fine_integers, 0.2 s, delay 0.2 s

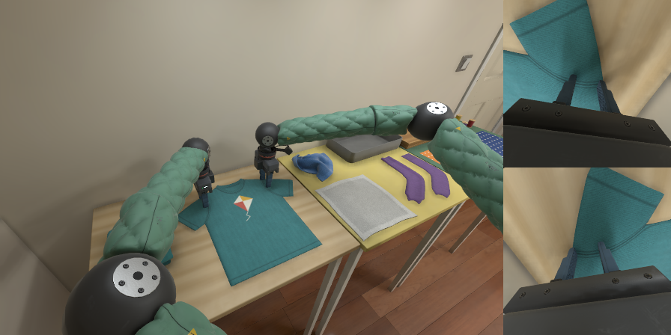R 900 -167 854, 0 0 -100, -97 26 0, 40. L 964 79 854, 0 0 -100, 97 -26 0, 40. Base. Camera 384 352 1464, 61 -52 -60, -65 -76 1
89958,-16742,85422,19114,-24927,42,3983,96446,7895,85427,-24929,-19086,-5,3960,0,0,0

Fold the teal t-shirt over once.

89692,-16700,85141,19109,-24925,1,2990,96163,7934,85164,-24925,-19076,5,2964,6,-3,-2
